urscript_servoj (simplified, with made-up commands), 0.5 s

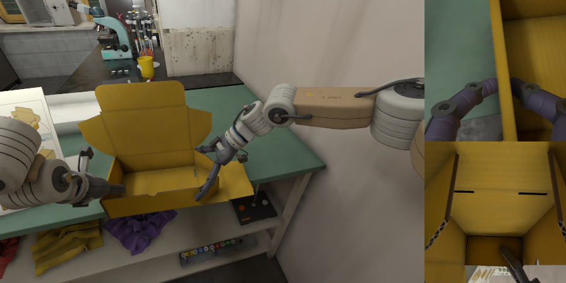R joints 100 24 -110 76 -32 31 -19, 505 -48 44, 3 70 -71, -100 5 0, 126, tips 0 -84 140, 0 83 140. L joints 121 22 -126 116 -53 -23 -97, 492 185 41, 57 -6 -82, -11 -99 -1, 5, tips 0 19 143, 0 -2 145. Torso joints 381. Base. Head -12 38. Camera 120 -17 463, 77 -16 -62, -21 -98 0
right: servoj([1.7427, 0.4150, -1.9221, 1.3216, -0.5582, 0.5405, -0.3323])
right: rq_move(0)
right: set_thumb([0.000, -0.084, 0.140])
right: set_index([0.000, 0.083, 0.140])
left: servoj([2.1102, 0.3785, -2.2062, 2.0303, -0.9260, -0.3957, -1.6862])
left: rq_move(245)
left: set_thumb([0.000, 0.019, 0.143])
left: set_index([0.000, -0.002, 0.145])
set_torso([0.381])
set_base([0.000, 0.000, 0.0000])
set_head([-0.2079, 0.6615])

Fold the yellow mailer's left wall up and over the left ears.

right: servoj([1.7464, 0.4438, -1.9216, 1.3413, -0.5591, 0.5455, -0.3403])
right: set_thumb([0.000, -0.080, 0.142])
right: set_index([0.000, 0.077, 0.143])
left: servoj([2.1098, 0.3728, -2.2009, 2.0299, -0.9212, -0.3964, -1.6828])
left: rq_move(255)
left: set_thumb([0.000, 0.017, 0.141])
left: set_index([0.000, 0.019, 0.132])
